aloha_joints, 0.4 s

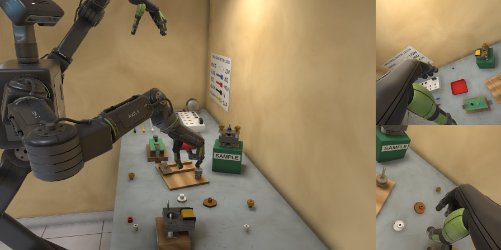R joints 73 73 -69 121 57 -73 56, 474 -319 148, 2 0 -100, 99 -11 2, 23, tips 15 19 124, 15 70 125, 6 44 75, -10 41 66, -21 39 59. L joints 143 19 -90 80 102 -103 68, 424 56 515, 0 1 -100, -99 -14 0, 96, tips 15 12 123, 21 -106 124, 4 -106 125, -13 -107 122, -28 -104 102. Torso joints 428. Base. Camera 234 -1060 530, 28 91 -32, 96 -29 2
[2.501, 0.334, -1.564, 1.399, 1.784, -1.796, 1.191, 1.00, 0.015, 0.012, 0.123, 0.021, -0.106, 0.124, 0.004, -0.106, 0.125, -0.013, -0.107, 0.122, -0.028, -0.104, 0.102, 1.271, 1.277, -1.206, 2.107, 0.992, -1.282, 0.978, 0.24, 0.015, 0.019, 0.124, 0.015, 0.070, 0.125, 0.006, 0.044, 0.075, -0.010, 0.041, 0.066, -0.021, 0.039, 0.059, 0.428, 0.000, 0.000, 0.000]

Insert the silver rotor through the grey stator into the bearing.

[2.502, 0.334, -1.563, 1.401, 1.785, -1.797, 1.193, 1.00, 0.015, 0.012, 0.123, 0.021, -0.106, 0.124, 0.004, -0.106, 0.125, -0.013, -0.107, 0.122, -0.028, -0.104, 0.102, 1.300, 0.919, -1.223, 1.976, 0.859, -1.444, 1.106, 0.03, 0.016, 0.030, 0.123, 0.016, 0.059, 0.123, 0.006, 0.044, 0.074, -0.010, 0.041, 0.065, -0.021, 0.039, 0.059, 0.428, 0.000, 0.000, 0.000]
